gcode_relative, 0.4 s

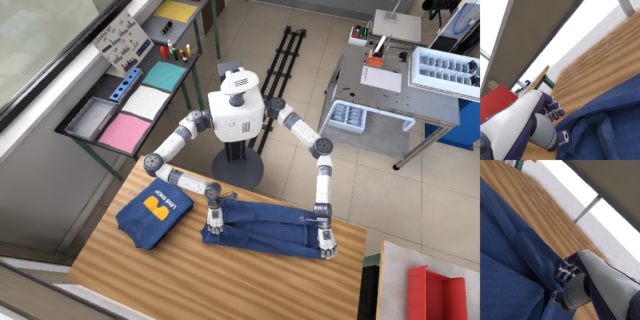R 609 -201 43, 10 -1 -99, 99 -12 10, 26, tips 15 26 124, 21 67 125, 4 67 125, -13 68 122, -28 70 109. L 837 283 39, 39 3 -92, -91 15 -39, 27, tips 15 -26 124, 21 -68 125, 4 -68 125, -13 -68 122, -27 -71 109. Base. Camera 930 -147 1333, -47 9 -88, 19 98 -1

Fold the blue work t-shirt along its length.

T1 G91 G1 X-2.2 Y-0.9 Z5.8 A0.0 B0.0 C0.0 S40.4
T1 M100 (thumb) -0.2 -5.4 -0.1
T1 M100 (index) 0.0 4.9 0.0
T1 M100 (middle) 0.0 5.4 0.0
T1 M100 (ring) 0.0 5.4 0.0
T1 M100 (little) 0.0 4.9 0.0
T2 G91 G1 X-1.9 Y0.5 Z6.5 A-0.1 B1.2 C0.5 S40.1
T2 M100 (thumb) -0.1 4.8 -0.1
T2 M100 (index) 0.1 -5.1 0.1
T2 M100 (middle) 0.0 -5.4 0.0
T2 M100 (ring) 0.0 -5.4 0.0
T2 M100 (little) -0.1 -4.5 0.0
